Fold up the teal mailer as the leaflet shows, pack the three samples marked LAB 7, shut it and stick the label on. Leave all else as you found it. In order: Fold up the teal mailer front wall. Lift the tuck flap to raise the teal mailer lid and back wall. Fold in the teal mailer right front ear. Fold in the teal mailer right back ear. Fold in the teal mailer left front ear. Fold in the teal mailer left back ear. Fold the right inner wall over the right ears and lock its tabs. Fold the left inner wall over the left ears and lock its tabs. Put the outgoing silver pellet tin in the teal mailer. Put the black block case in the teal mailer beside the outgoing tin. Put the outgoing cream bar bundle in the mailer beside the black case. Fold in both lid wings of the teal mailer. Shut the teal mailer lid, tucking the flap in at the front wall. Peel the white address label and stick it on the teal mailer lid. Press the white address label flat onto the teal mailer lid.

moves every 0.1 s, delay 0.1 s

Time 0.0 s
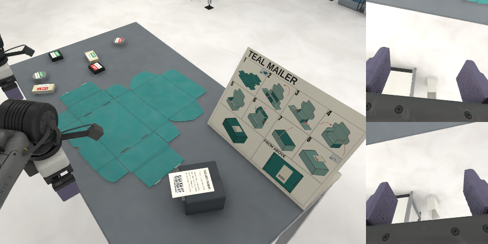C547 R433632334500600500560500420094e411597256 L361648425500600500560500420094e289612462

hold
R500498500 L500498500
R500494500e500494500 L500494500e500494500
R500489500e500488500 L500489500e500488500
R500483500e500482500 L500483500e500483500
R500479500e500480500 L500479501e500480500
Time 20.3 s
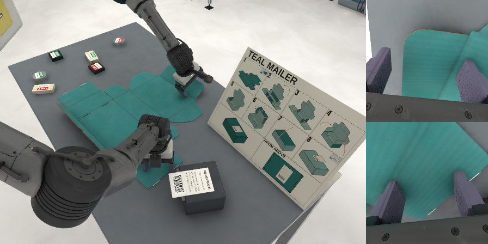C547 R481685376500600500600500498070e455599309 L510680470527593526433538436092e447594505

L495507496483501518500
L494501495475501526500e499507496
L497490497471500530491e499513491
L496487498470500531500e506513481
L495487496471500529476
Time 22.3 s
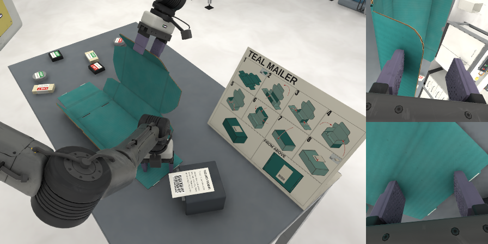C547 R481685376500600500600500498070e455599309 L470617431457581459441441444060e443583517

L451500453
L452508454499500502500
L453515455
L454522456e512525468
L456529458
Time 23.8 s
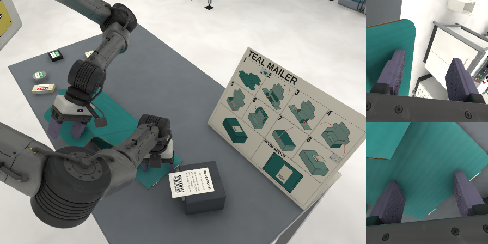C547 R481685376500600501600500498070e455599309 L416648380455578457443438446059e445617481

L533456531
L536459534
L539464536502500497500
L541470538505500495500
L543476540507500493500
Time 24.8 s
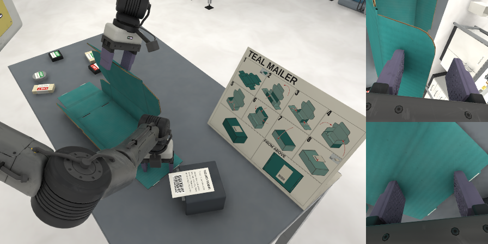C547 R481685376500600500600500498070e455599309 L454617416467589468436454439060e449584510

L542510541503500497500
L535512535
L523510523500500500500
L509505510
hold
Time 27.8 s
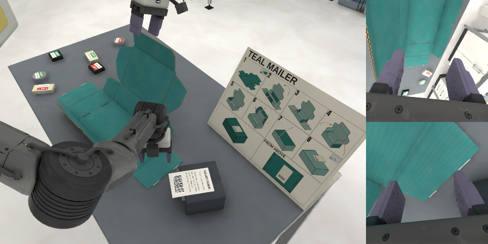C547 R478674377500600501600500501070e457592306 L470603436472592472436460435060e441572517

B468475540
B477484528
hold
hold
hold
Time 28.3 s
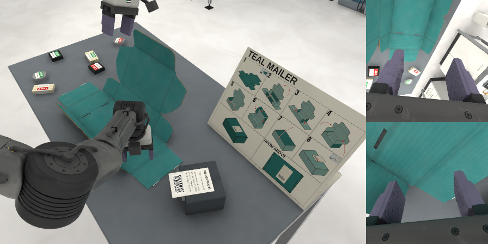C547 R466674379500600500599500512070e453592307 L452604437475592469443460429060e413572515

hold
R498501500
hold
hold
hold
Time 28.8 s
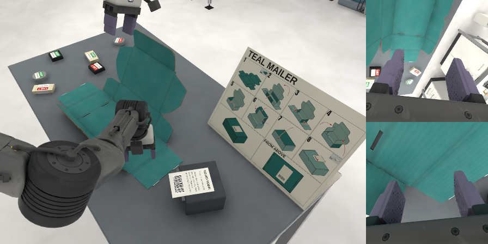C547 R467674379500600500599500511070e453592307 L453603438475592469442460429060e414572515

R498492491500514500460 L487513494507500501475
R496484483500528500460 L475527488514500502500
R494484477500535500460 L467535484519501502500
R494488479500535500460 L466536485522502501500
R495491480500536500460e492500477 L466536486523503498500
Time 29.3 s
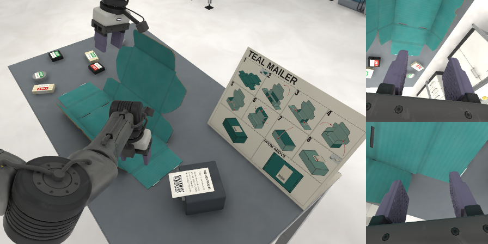C547 R465668372500600500596500472054e451591299 L443615433473596490442475422046e418575512

R495493480500536501460 L468536485523504495500
R495495479500536501460 L469536484521505491500e529506466
R494496480500535500500 L469536484519506488500e534495460
R495496479500535500500 L470536484515508485500e534495456
R494499478500536500500 L471536483511508483500e530503450
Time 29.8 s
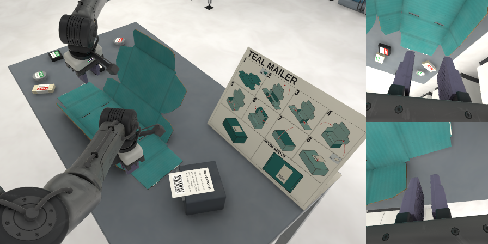C547 R462665362500600500559500419009e446593287 L426634425489595529435515425035e432579495

R494504476500535500500 L471537483506508483500e522514449
R493507476500532500500 L471538483502508483500e511528453
R496505484500520500500 L472539483499508484500
L473539483496507486500
L479539488496505490500
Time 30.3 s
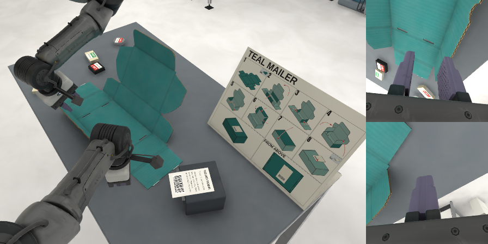C547 R459667351500600500512500401000e438595276 L410655416523591534434540436035e441590470

L486536493497503494500
L493522496
hold
L500500500
hold
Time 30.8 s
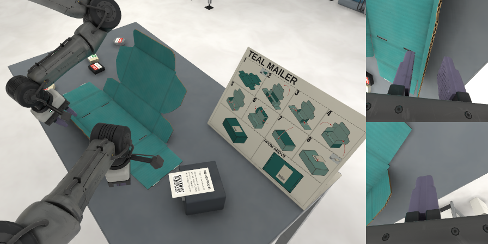C547 R460667351500600500512500401000e438595276 L405667413531590530435543437035e436602463

hold
hold
hold
R501500500 L501499501
hold
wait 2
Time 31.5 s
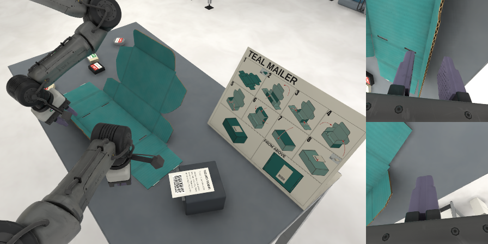C547 R460667351500600500513500401000e438595276 L405666413531590530435543437035e437602463

L503510502e501499500
L505520505500501500483
L506521506
L505516505500500500465
L504510503
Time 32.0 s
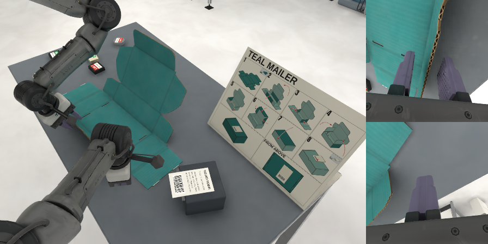C547 R460667351500600500513500401000e438595276 L407673415531590530434543438035e436603464

R500500500 L502506502
hold
L499501500
L495501499499503500500
L490501498499506501500
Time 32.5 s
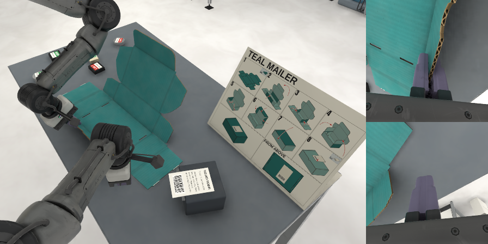C547 R460667351500600500512500401000e438595276 L408676416531590530434543438003e435603465

L486501498499509501500
L485501497499510501500
L487501496499511501500e498505497
L490501495499512501500e494508503
L495501495499513502500e493506508
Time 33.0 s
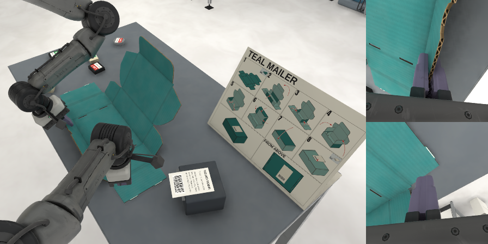C547 R460667351500600500513500401000e438595276 L401676414535591523424542450003e435605462

R497499500 L500501494499513502500e494504509
R483492498 L506501493499514502500e496501510
R467485495 L511501493499513501500e498499510
R455483493 L516501492499513501500e499496511
R451486493499501501500 L521501490499513501500e500494511
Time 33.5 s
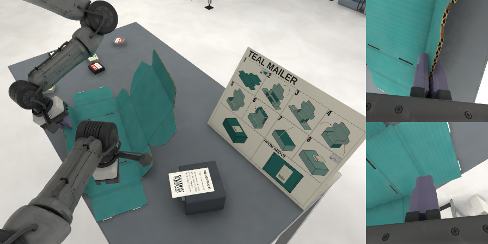C547 R450662350501600501513500401000e436594273 L403676411537592514414540469003e432607467

R449490493 L524501491499512501500e500494512
R449495493 L525501492499511501500e499495512
R448502492 L524501492500509501500e498496512
R450510491 L522501494500507501500e496498511
R460523493 L514501496500504501500e497499507
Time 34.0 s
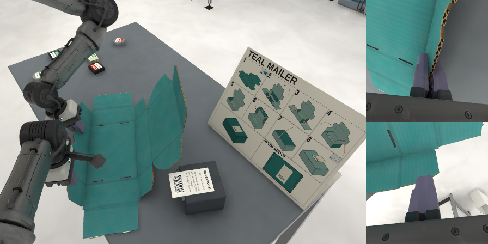C547 R423660346500600500512500401000e429597267 L415676406537593506408538487003e432604472

R472535495
R485541497
R495538498
R500523499
R501508499
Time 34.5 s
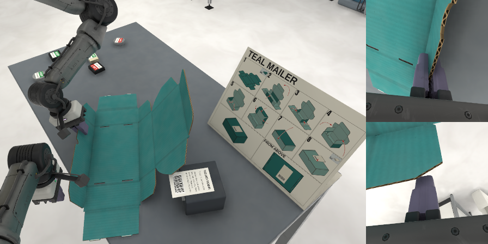C547 R413678344500600499512499401000e421606267 L418676406537593505408537489003e431604474

hold
hold
R500500500
R501501500
R504506500
R509510499e504499502
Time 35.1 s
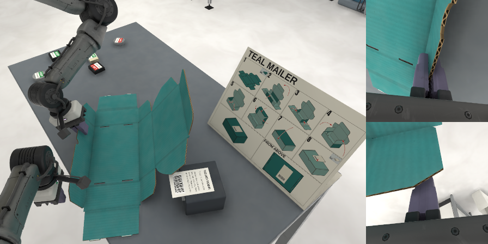C547 R413679344500600500512500401000e420607267 L418676406537593505408537489003e431604474

R516508498501500500500e506495500
R523502497e507492499
R529496499e510490500
R534493502
R535493512
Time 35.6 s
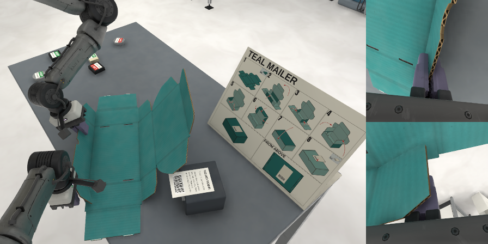C547 R424681344500600500512500401000e424604267 L418676406537593505408537488003e431604474

R532494523
R524496533
R515498537
R506501533e515509531
R501503528
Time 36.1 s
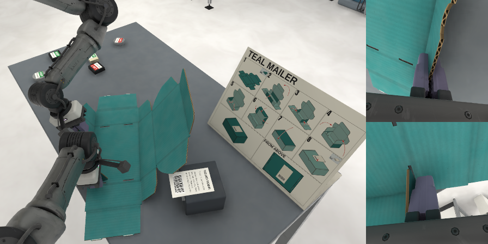C547 R437678358500600500512501401000e432606279 L418676406537593505408537488003e431604474

R499507523
R496509521
R491507518
R488503515
R490500509
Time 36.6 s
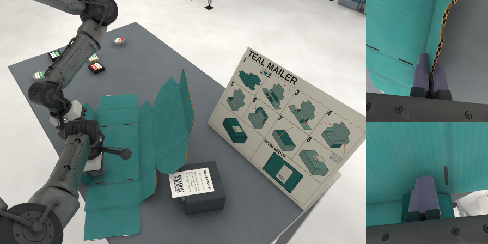C547 R435682369500600500512500401000e436611290 L418676406537593505408537489003e431604474

hold
hold
hold
R496500502
R494500503
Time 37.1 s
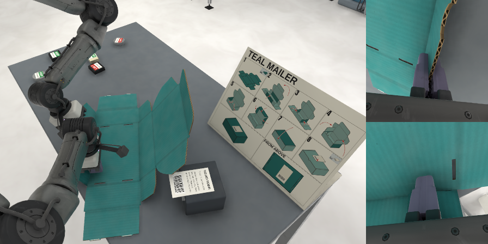C547 R433681371500600500512500401000e435612292 L418676406537593505408537489003e431604474

R503500497 L500501500
R516500486
R520496477503500500500
R515492472509500501500e494481464
R509495467517500503500
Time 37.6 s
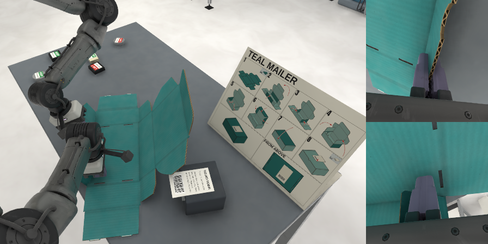C547 R438680365500600504512504401000e435610288 L418676406537593505408537489003e431604474

R510500465523500503500
R518501468523500502500
R529500473520500502500
R537499475518500502500
R538500476517500502500
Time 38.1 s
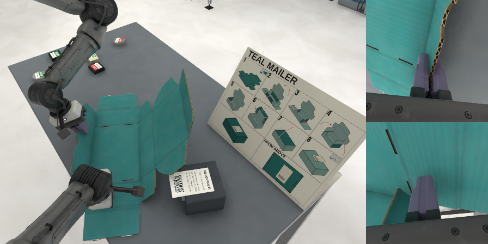C547 R448680349495592540511540409000e425599264 L418676406537593505408537489003e431604474

R540500481519502500500
R542500488520503498500
R544501493520504497500
R545501497518505496500
R545501503514505496500
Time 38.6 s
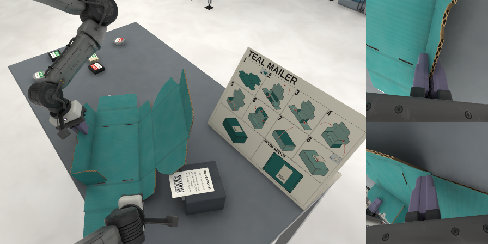C547 R471680341499572569508569428000e421600262 L418676406537593505408537489003e431604474

R543501511509505496500
R530500524505504497500e514512525
R512500532502502498500e514505519
R491500521497501498500
R475501504492501498500
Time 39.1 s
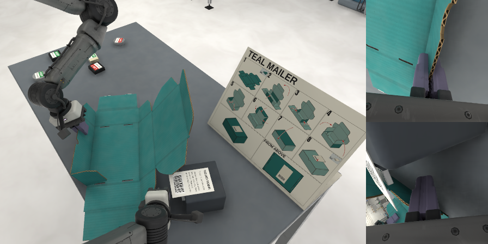C547 R486680350508564577507576436000e425608273 L418676406537593505408537489003e431604474

R472501497487501498500
R477502501484500498500
R481501506484500497500
R480501506483500498500
R478497509479499499500
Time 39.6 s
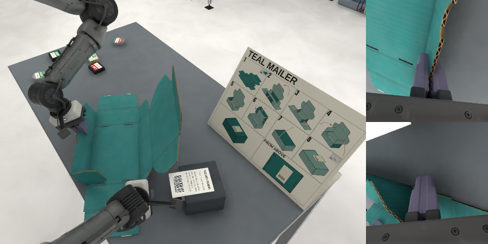C547 R473681351512580558510557419000e431597268 L418676406537593505408537489003e431604474

R480491514474499499500
R483489520469500499500e522500529
R486491523467500499500e530501546
R489495523472499501500
R490503520483500504500
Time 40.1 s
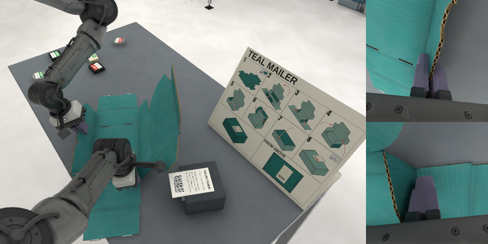C547 R463677360513598512512511401000e441594280 L418676406537593505408537489003e431604474

R490509517492500505500
R488513517497500504500
R492512520
R499506522500500501500
R505501521
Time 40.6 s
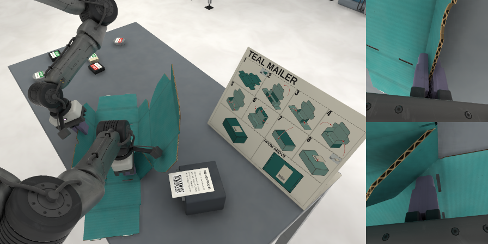C547 R459681370508600501512500401000e446599295 L418676406537593505408537489003e431604474

R508500517
R504500503
R495500484e499495486
R494496471500500499500
R502489471500500496500
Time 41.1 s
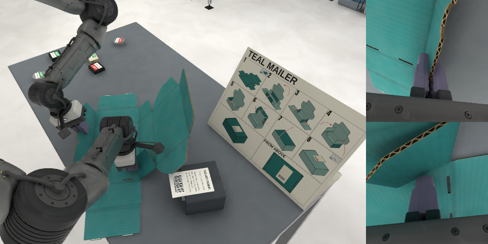C547 R460681370507600501512500401000e447600299 L418676406537593505408538489003e431604474

R509487473503500494500
R512491471508500494500
R510496475509500496500
R505498487505500498500
hold
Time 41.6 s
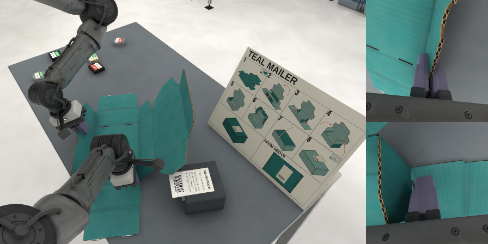C547 R464677356516598510512509401000e442595281 L418676406537593505408537489003e431604474

hold
hold
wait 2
L500501500500500500525
hold
hold
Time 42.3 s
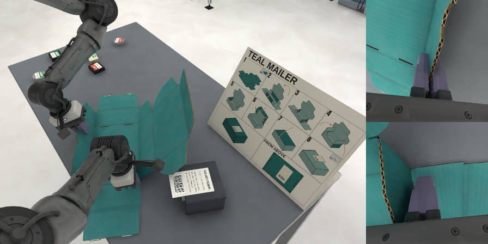C547 R464677357516598511512509401000e441594280 L418676406537593505408538489003e431604474

hold
hold
hold
hold
hold
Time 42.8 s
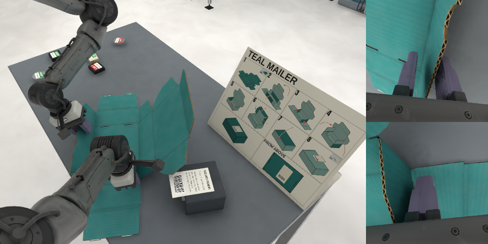C547 R464677357516598511512509401000e441594280 L418676406537593505408537489028e431604474

L499497500
L496490500
L494485499
L493483499
R499492499500500500535 L491480502499497500472
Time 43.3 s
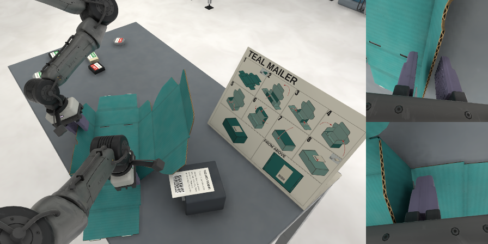C547 R464677357516598511512509401000e441594280 L416671406537593505408537489028e431604474

R498475497e503484491 L485474508497490502500e497498509
R495462490498494499500 L483476514496481503500
R489462479494483498500 L486488519494472505500
R477472472491474497500 L488500522493466506500
R465487474489468496500 L491506521492465506500e471509531
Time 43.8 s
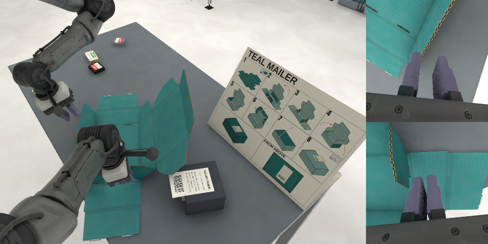C547 R461662350517598508528503404010e442585274 L409662412529595508415530457017e427605481

R458497482488465496500 L492507520492464506500e471506529
R456501494488464495500 L494507519493464506500e470505528
R457501505489464495500 L493508519493464506500e469504527
R458501513490465494500 L493509518492464506500e468502527
R461501520491466494500 L494511518492465506500e468500526
